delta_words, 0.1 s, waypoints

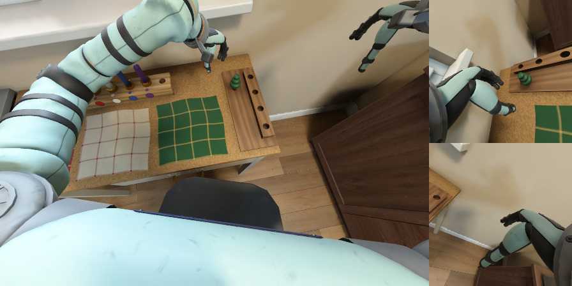R 330 276 315, 0 100 0, 12 0 99, 81, tips 13 -10 103, 18 89 104, 3 90 105. L -8 355 370, -1 100 0, -65 -1 -76, 47, tips 13 -9 105, 18 -69 105, 3 -69 105. Base. Head 7 59. Camera 1259, -3 95 31, 100 3 0

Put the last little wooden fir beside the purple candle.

R right 0 tipaway 0 L right 55 down 14 away 14 cw 6t500500500i500500500m500500500 B500500500
